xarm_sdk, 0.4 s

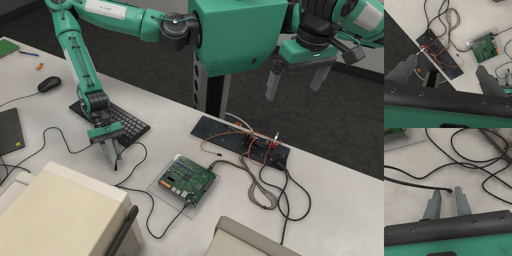R 366 -553 42, 69 9 -71, 37 -90 24, 26. L 572 -85 416, 0 0 -100, 0 -100 0, 110. Camera 955 -455 806, -63 20 -75, 29 96 1
right.set_servo_cartesian([366.2, -553.2, 41.8, 161.1, -40.9, 34.8])
right.set_gripper_position(204)
left.set_servo_cartesian([571.7, -85.3, 415.8, -179.9, 0.1, 0.0])
left.set_gripper_position(850)

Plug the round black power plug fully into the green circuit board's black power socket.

right.set_servo_cartesian([379.1, -553.8, 27.8, 161.1, -40.9, 34.8])
left.set_servo_cartesian([571.6, -85.0, 415.9, -179.9, 0.0, 0.0])
